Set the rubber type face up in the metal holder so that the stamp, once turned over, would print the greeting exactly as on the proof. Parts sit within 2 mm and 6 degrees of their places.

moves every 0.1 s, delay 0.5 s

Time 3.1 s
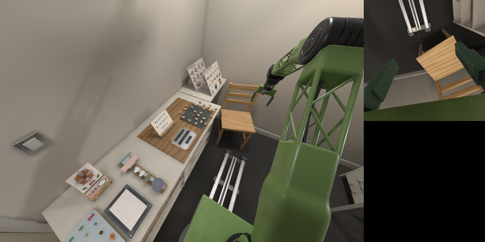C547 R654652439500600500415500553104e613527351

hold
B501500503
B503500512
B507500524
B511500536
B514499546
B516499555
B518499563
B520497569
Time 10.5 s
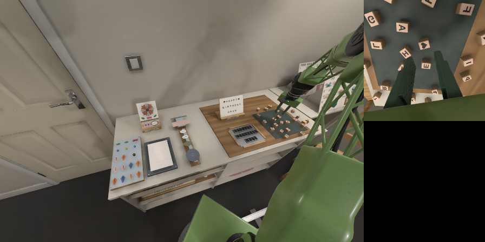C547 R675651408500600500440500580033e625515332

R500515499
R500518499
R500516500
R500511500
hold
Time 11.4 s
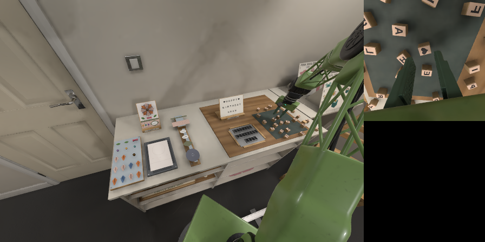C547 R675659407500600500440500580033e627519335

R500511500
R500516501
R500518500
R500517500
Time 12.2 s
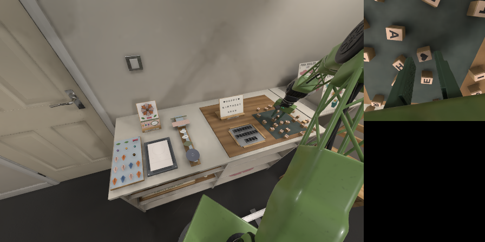C547 R675666407500600500440500580033e629523338

hold
hold
R500499500
R500492500
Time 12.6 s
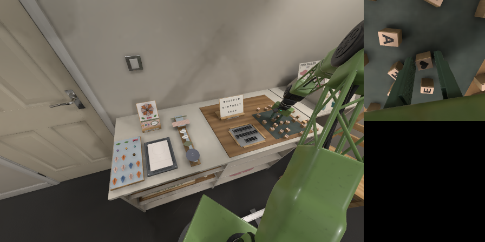C547 R675670407500600500440500580033e630525339

R500484500
R498477499500498500500
R494475499500494500500
R486477496500486500500
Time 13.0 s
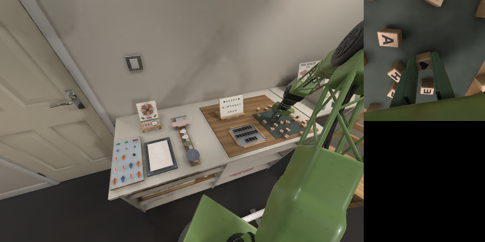C547 R675671407500600500440500580023e630525339

R477485492499477500500
R468492489499468500500
R460498487500461500500
R457500486500459501500
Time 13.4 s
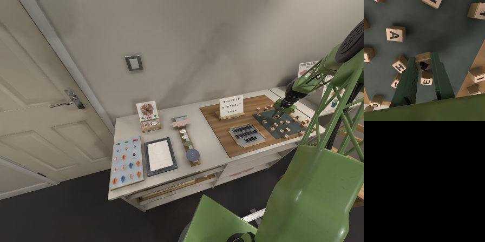C547 R674661407500600500436500577023e627520336

R457500486499458501500
R457500487500458500500
R457499486500458500500
R457500486500458500500
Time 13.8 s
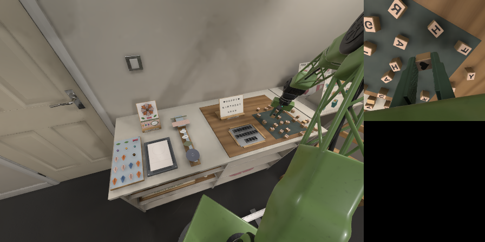C547 R660657403501600500408500540023e618512332

R457500486499458501500
R458500486499458501500
R458499486500458500500
R457500486500458500500
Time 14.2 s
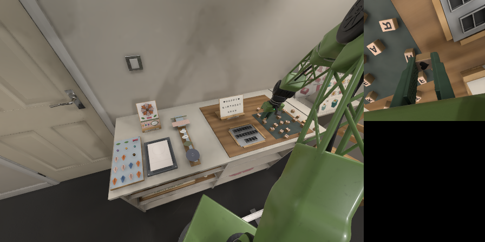C547 R641657397500600500403501477023e607505330

R457500486500458500500
R458500486500458501500
R459500486499459501500
R464505489499464500500
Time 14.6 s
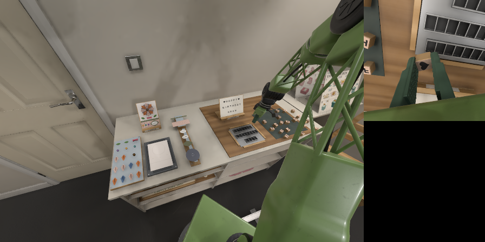C547 R622657391500600500436500423023e596500328

R471509491500472500500
R481509494500481501500
R489507496500488501500
R494504498
